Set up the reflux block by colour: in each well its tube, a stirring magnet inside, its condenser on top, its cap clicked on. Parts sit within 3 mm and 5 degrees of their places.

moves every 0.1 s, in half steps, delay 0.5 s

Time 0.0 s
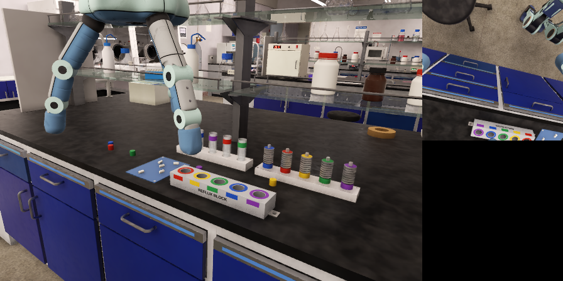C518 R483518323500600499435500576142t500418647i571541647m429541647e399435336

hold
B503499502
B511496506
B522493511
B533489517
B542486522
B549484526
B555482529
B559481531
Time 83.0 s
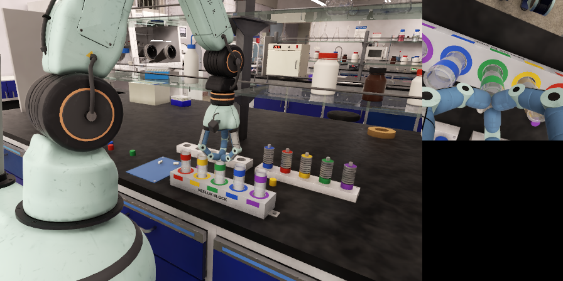C518 R507570427500600500427500569004t500489632i507504631m490505632e467438392

Rt500498500i502501499m498501500
Rt500496500i504502499m496502500
Rt500490499i510506500m491504499
Rt500491500i509505501m492504500
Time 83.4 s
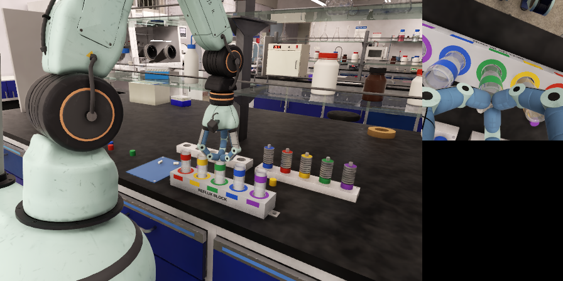C518 R506570427500600500427500569004t500489632i507504632m490505632e467438392

Rt500495500i507504501m495503500
hold
hold
hold
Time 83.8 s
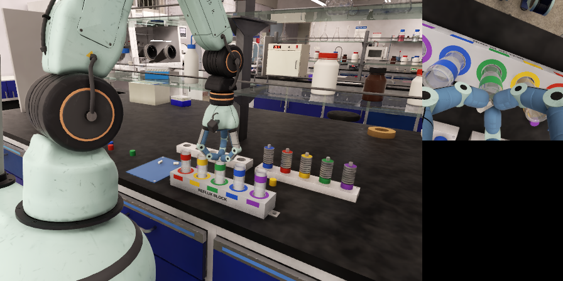C518 R506570427500600500427500569010t500486632i509505631m488507632e467438392

hold
hold
R497486503i500501500
R490472509
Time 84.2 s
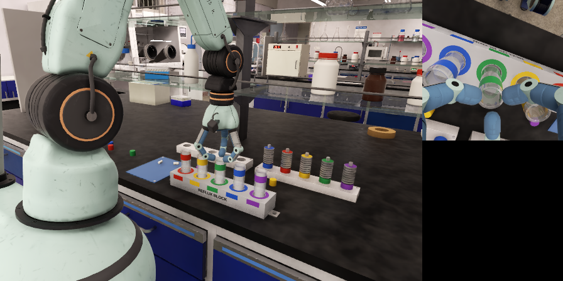C518 R506570427500600500427500569025t500479632i517510632m482510632e467438392

R472470527500506500500
R453476548500512500500
R439488562500516500500
R431502569499520502500
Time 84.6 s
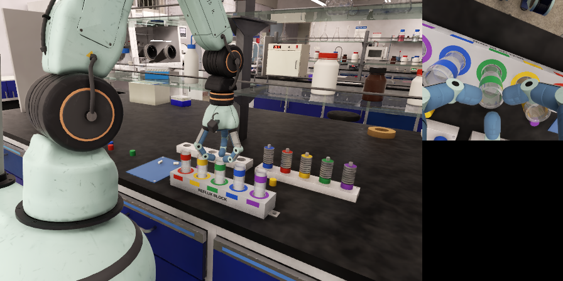C518 R506570427500600500427500569025t500479632i518510632m482510632e467438392

R430512571499522502500
R430518571502526501500
R430520571502528501500
R429524571501526503500
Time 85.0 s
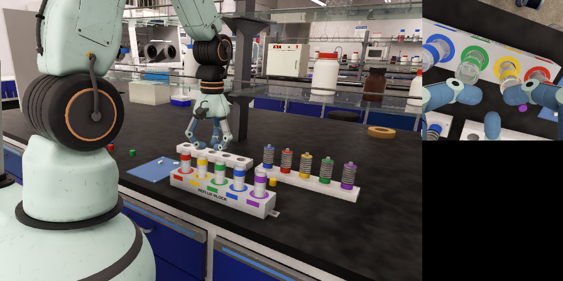C518 R499564435501600500432501573026t500479632i518511632m482510632e462436389

R431528569501526503500
R434532568502528501500
R435538566502526501500
R437544565502524501500
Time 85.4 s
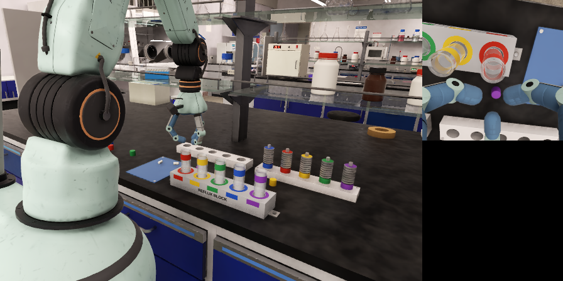C518 R483567450501600499446501584026t500479632i518511632m482510632e461438396

R445556558501524503500
R455564547501522503500
R471556529502520501500
R489538511502514501500
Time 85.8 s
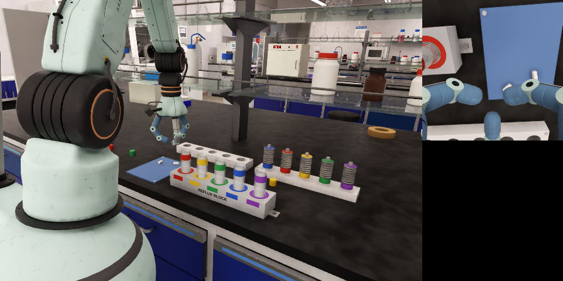C518 R468573466501600499464501593026t500479632i518511632m482510632e460443409

R497520501502508501500
hold
hold
R502500501
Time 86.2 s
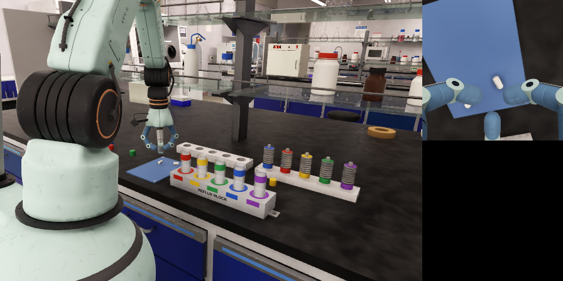C518 R457586478500600499481501598026t500479632i518511632m482510632e457452424

hold
hold
R502506501
R504514500
R506516500
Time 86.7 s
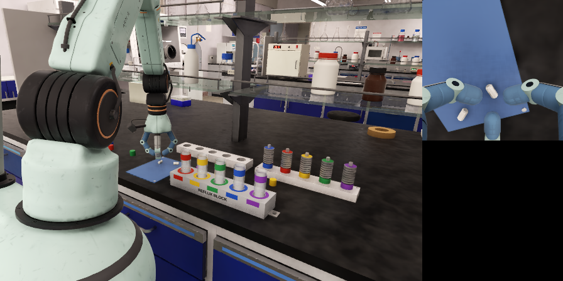C518 R456589478500600500486500599026t500479632i518511632m482510632e456455428

R506516500
R504518500
R502520501
R500516500
R500510500
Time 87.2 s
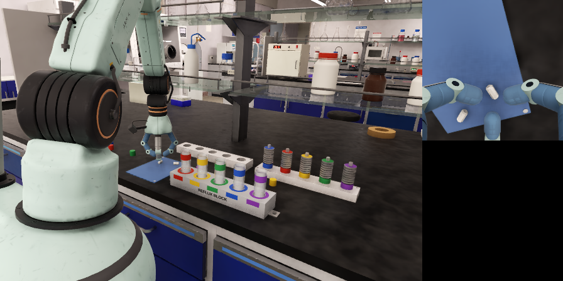C518 R457590478500600500486500599026t500479632i518511632m482510632e457456429

R500506500
hold
Rt500505501i496497501m504498501
hold
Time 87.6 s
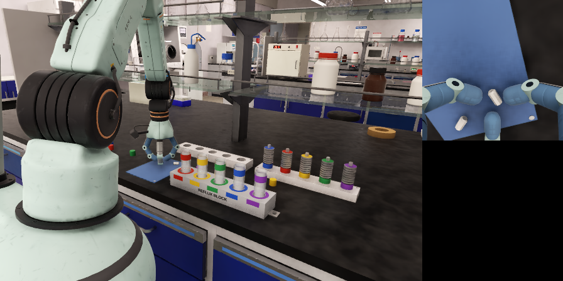C518 R458595478500600500486500599026t500479632i518511632m482510632e457459431

hold
Rt500504500i496497500m504498500
Rt500504500i495497500m504497500
Rt500504500m504497500
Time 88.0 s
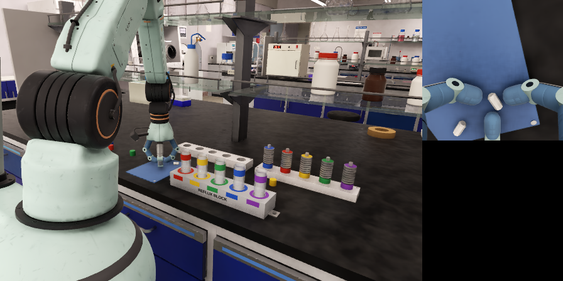C518 R458596478500600500486500599025t500479632i518511632m482510632e457459432

Rt500499500i499500500m502499500
Rt500501499i497499498m503499498
Rt500503497i495497496m505498496
Rt500505496i493496494m507497494
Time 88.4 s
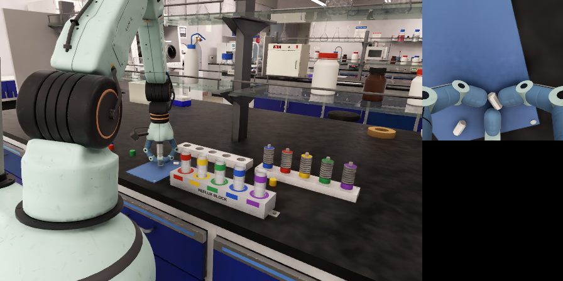C518 R458596478500600500486500599014t500485633i513507633m486508633e457459432

Ri493496495m506497495
Rt500503498i495497496m505498497
Rt500502500i496498498m503499499
hold
Rt500502499
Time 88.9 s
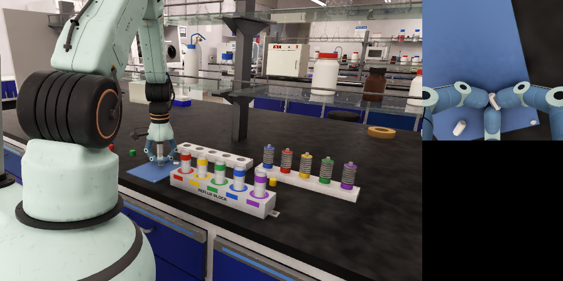C518 R458596478500600500486500599010t500487632i511506632m488506632e457459432

R500498500m504499498
R500484500
R501464498
R509436488500498500500
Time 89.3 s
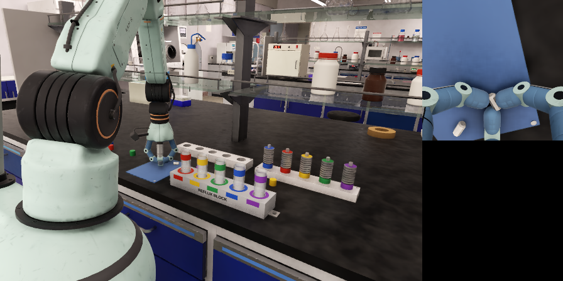C518 R458596478500600500486500599010t500487632i511506632m489506632e457459432

R518418477
R533418461i495497497
R547426448t500503498i494496496m505498497
R556442436
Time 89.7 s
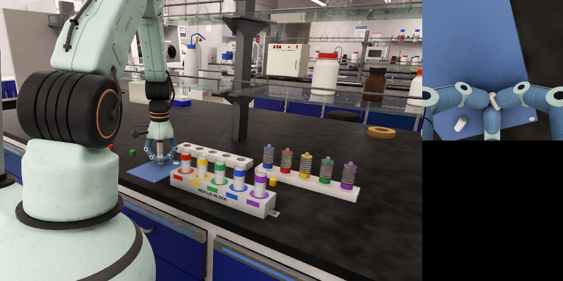C518 R458594478500600500486500599010t500487632i511506632m489506632e457458431

R560456431i493496495m506498496
R566466427
R567476424
R570482422i494496496
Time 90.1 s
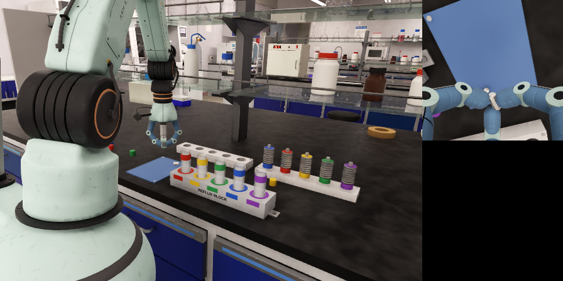C518 R463577472500600500485500599010t500487632i511506632m489506632e458448418

R570488422
R566500427
R561512434
R542524454
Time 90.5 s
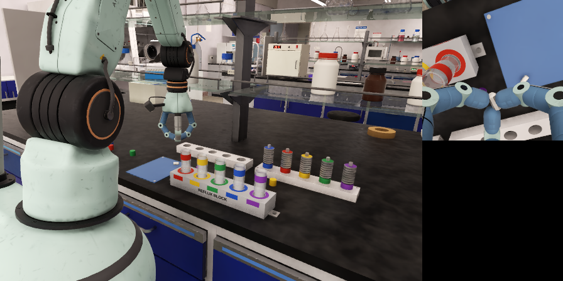C518 R477567456499600500485499599009t500487632i511506632m489506632e460440402

R520528476
R507520492
R503506499
hold
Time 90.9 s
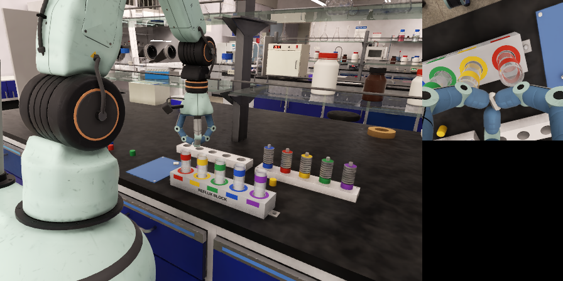C518 R491566439499600500486499599009t500487632i511506632m489506631e461436392

hold
R499500502
R499500504
hold
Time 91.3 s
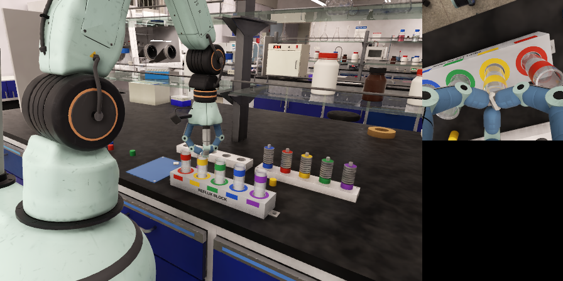C518 R496570434499600500485500599009t500487632i511506632m489506631e464437393

hold
hold
Rt500502499i497498498m503499499
Rt500500499i499500500m501500500
Rt500498500i502501500m498501500
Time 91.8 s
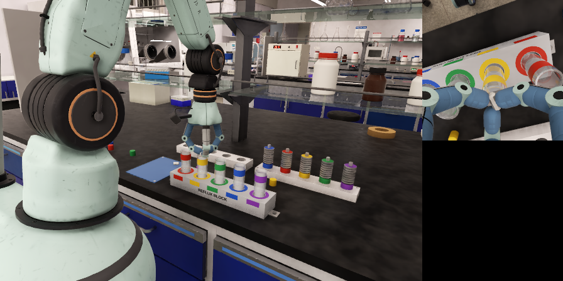C518 R495570435500600500485500599009t500487632i511506632m489506631e464437393

Rt500496500i504502500m496502500
Rt500492501i507504500m493504500
Rt500494500
Rm496503501
Rt500499500
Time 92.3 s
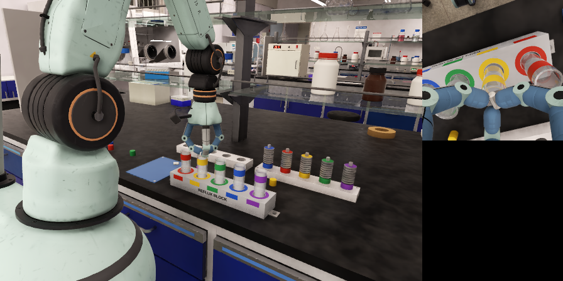C518 R495570435500600500485500599010t500487632i511506632m489506632e464437393

hold
hold
R496492505
R490484515
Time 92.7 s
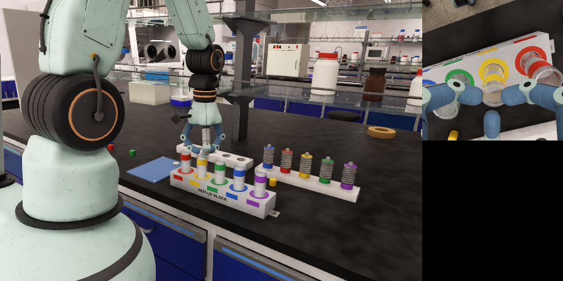C518 R495570435500600500485500599024t500480632i517509632m483509632e464437393

R475486540
R461492564
R451498579
R447504584
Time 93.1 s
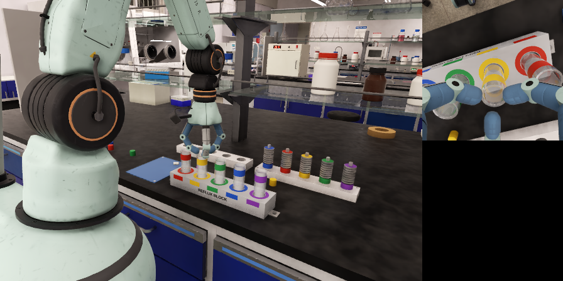C518 R495570435500600500486500599026t500479632i518510632m482510633e464437393

R446510586502502501500
R447516584
R450532581
R456548573
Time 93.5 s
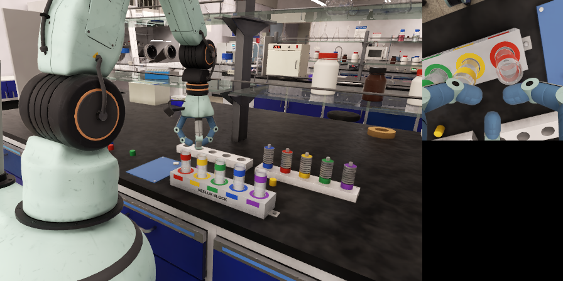C518 R489567445500600499486501599026t500479632i518510632m482510633e462438395

R466568558
R476578538
R488566519
R497546507
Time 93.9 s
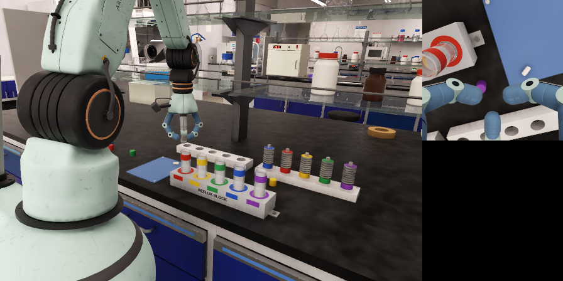C518 R477570464501600500486501599026t500479632i518510632m482510633e462442406

R500522500
hold
hold
hold
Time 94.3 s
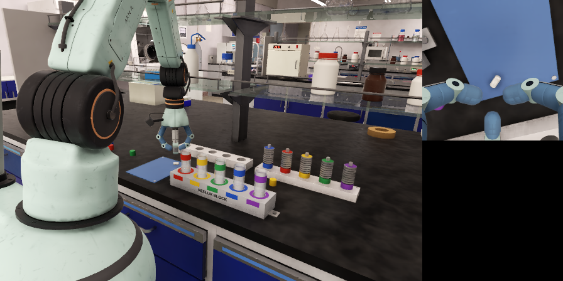C518 R470585475500600499486501599026t500479632i518510632m482510633e462452422

R504512501500502500500
R505522504
R505526504500502500500
R502526501
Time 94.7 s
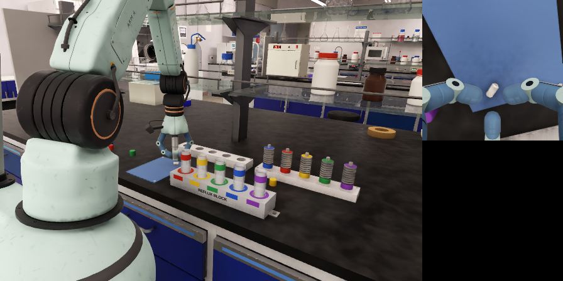C518 R470589476500600500486500599026t500479632i518510632m482510633e463455426

R500520500
R500512500
hold
hold
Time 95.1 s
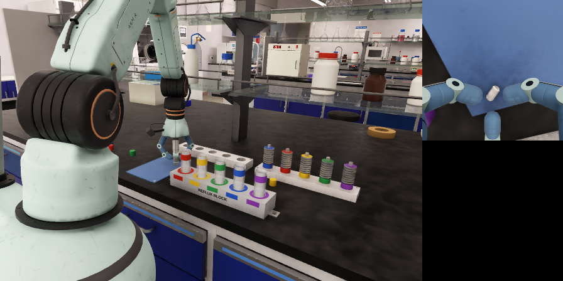C518 R471593476500600500487500599026t500479632i518510632m482510633e463457428

Rt500505500i496498500m504498500
hold
hold
Rt500503500i496498500m504498500
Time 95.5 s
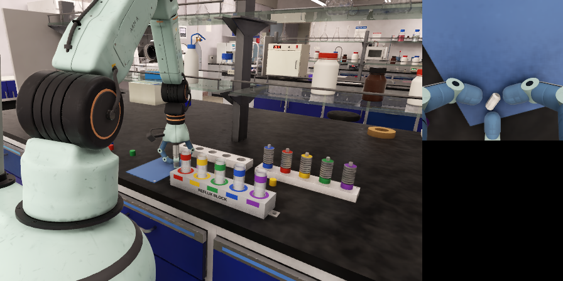C518 R471596476500600500488500599026t500479632i518510632m482510632e464459430

Rt500503501i496498501m504498501
Rt500503501
Rt500504500i496498500m504498500
Rt500500499i498499498m502499498
Rt500502497i496498496m504497496
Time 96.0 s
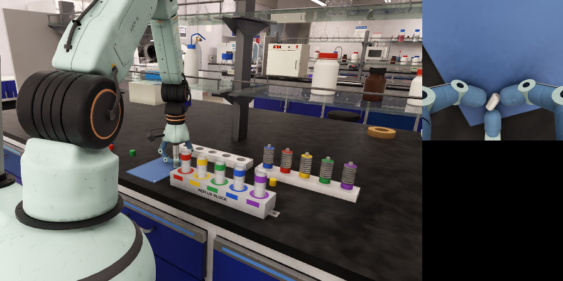C518 R471596476500600500488500599018t500484632i515508632m485509632e464459430

Rt500504496i493496494m506496494
Ri494497496m506496496
Rt500504498i497497498m503497498
Rt500502499i501499501m501497499
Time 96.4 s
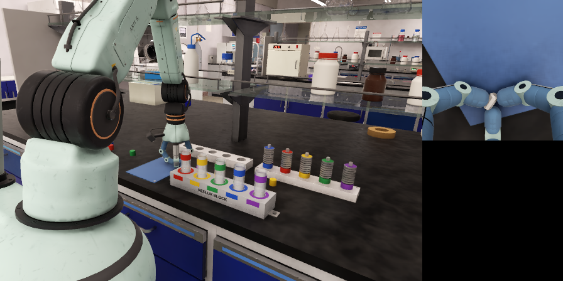C518 R471596476500600500488500599011t500487633i512507633m488507633e464459430

Ri502500502
hold
R500498500t500503500i498499500m501496499
R500484500
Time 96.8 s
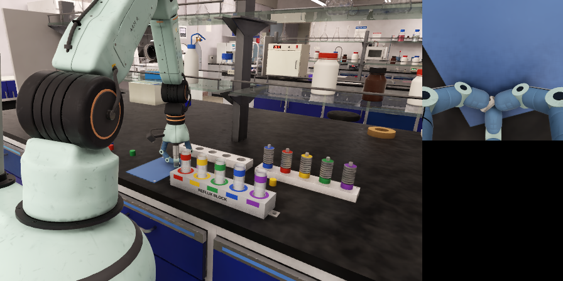C518 R471596476500600500488500599006t500487631i508505629m491506630e464459430

R501464498
R504434491t500504498i498499499m504495497
R506412479i498499499
R512410460i497499498m505495496
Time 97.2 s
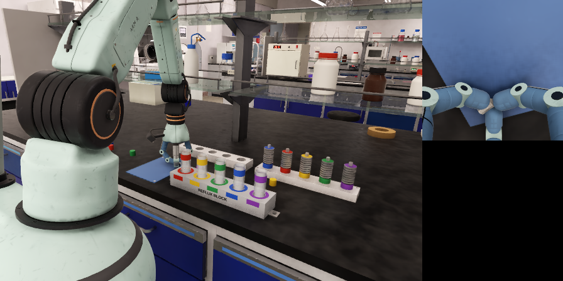C518 R471596476500600500488500599006t500488631i509504630m491507631e464459430

R521422442t500505497i497498498m506494495
R529440423
R533462412
R535478406
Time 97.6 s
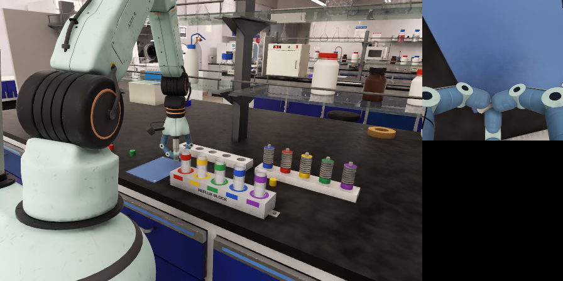C518 R472588476500600500488500599005t500488632i507504630m490506632e463454425

R531492413i498499499
R523506436
R513516467
R505514487i499500500
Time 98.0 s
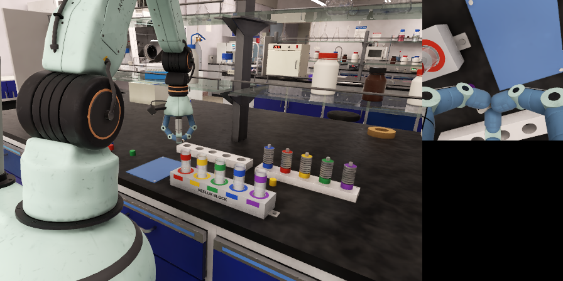C518 R476571463500600501488499599004t500489632i506503629m490506632e461442407

Rt500503498i500501501m504494496
R501500498498500499500
hold
Rt500504498m505494496
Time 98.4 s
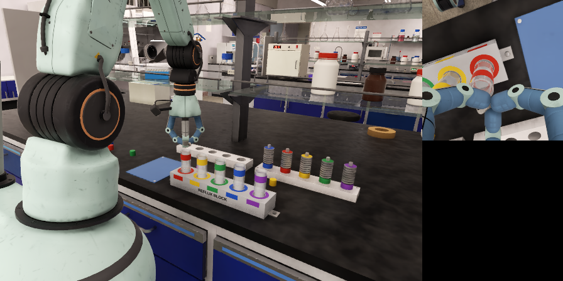C518 R482568445500600501488499599004t500489632i506503630m490506632e460437395

R499500502
Ri499499499
R499500504t500504497m505494495
hold
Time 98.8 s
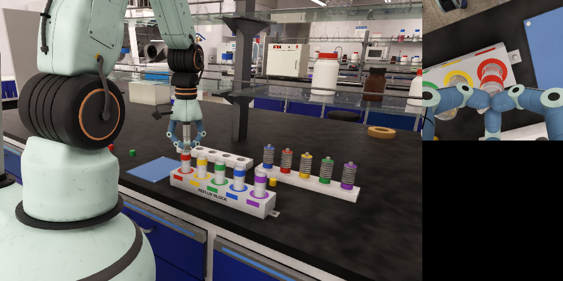C518 R483570443500600500488500599004t500489632i506503630m490506632e461437395

Rm506494495
hold
hold
Rt500502499m503497498
